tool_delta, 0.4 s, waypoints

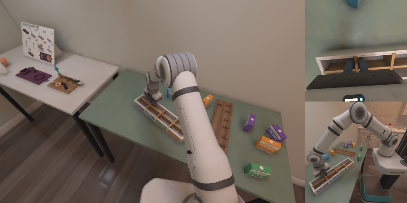R 1 732 644, 0 100 0, 69 0 -72, 18. Base. Camera 1588, 0 74 67, 100 0 0

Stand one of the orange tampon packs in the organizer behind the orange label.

R501501457500500500500 B500500500
